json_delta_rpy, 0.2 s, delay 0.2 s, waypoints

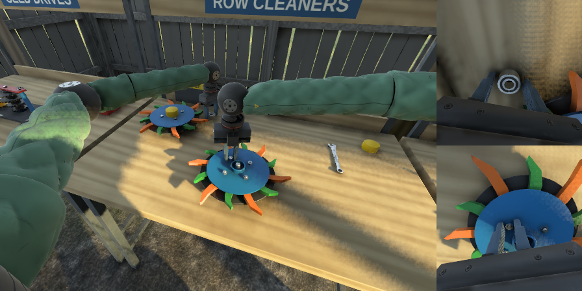R 633 147 68, 0 0 -100, 35 -94 0, 19. L 948 331 18, 0 0 -100, -92 38 0, 54. Base. Camera 147 30 518, 74 24 -63, 31 -95 0

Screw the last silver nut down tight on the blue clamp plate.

{"right": {"position": {"x": -0.3, "y": -0.1, "z": -0.1}, "rotation": {"roll": 0.0, "pitch": 0.1, "yaw": 22.7}}, "left": {"position": {"x": 0.1, "y": 0.0, "z": -1.1}}}
